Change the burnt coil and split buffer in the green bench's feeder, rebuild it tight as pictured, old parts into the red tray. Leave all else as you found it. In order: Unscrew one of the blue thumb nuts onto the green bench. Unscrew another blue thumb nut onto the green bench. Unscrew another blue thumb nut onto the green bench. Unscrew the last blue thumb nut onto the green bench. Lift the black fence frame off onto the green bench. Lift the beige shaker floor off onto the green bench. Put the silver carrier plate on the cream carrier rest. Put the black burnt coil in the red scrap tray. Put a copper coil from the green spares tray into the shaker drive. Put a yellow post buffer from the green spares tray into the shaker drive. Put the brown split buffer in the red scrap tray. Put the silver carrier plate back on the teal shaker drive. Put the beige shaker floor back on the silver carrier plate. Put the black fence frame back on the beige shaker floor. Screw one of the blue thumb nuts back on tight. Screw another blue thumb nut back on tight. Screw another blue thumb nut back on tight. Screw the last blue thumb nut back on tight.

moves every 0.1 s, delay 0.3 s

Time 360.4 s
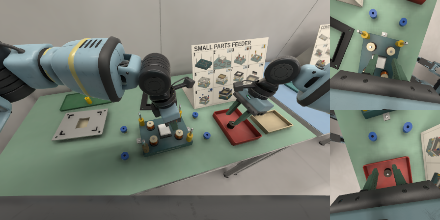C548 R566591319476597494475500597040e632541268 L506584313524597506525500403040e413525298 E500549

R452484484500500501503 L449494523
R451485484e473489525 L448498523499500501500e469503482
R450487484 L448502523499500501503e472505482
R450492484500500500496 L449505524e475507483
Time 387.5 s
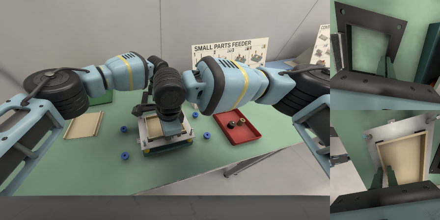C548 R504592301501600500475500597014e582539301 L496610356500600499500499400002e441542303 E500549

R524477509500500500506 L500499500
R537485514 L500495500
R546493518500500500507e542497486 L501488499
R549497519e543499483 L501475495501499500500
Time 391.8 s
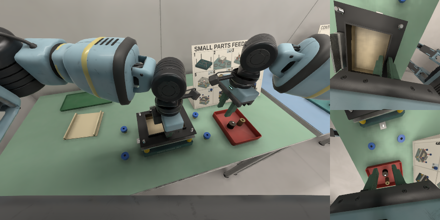C548 R559582322500600500475500597038e623536279 L505587301501600499525499403013e428522300 E500549

R482511513500493500500 L498478499500500500505
R473516519500490500500 L489477496500498500500e489484495
R468520523500488500500 L477484492500496500511
R467522524500487500500 L465493489500494500500
R470522522500488500500 L458500486500492500510
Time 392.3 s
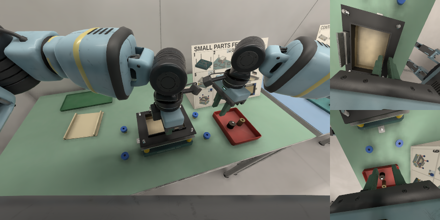C548 R552586327500600500467500594038e617538285 L504580300501600500526499403018e426518299 E500549

R479522515500493500500 L455507484500491501500
R489520508501497500500 L456511485500491501500e459503484
R497513503 L459517486500492501500e460508484
R500505501 L462523487500494500500e464512484
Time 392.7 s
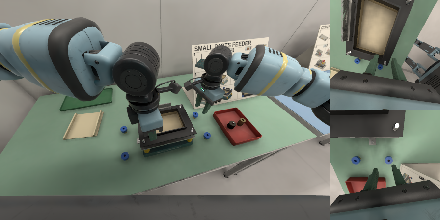C548 R540595335500600499452501588038e605543292 L487579294500600500537500407037e410517294 E500549

L467529489500495500500
R500500500 L474531491500495500504
L484528494
L492523497500499501500
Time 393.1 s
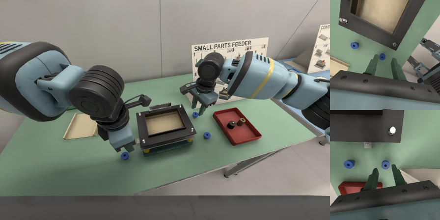C548 R539598336500600500452500587038e604544293 L470589289500600501546501411037e394522287 E500549

L497513500500500501497
L499505500
L500501500
hold
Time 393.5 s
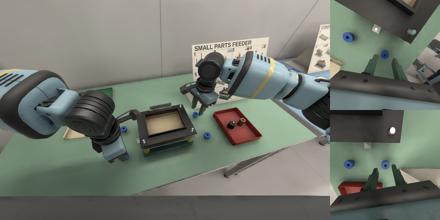C548 R539598336500600500452500587038e604544293 L466598287500600501548501412038e390528286 E500549

hold
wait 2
R499509500e499500500 L500509500
R499517501 L500517500499500499500
R499520502 L500520500
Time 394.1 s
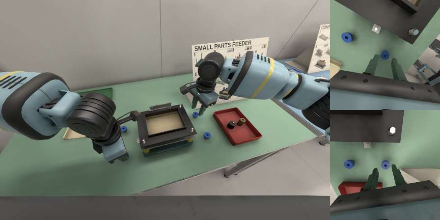C548 R539598336500600500452500587038e604544293 L466598287500600501548501412038e390528286 E500549

R500517501 L500517501
R500509500 L500509500
hold
hold
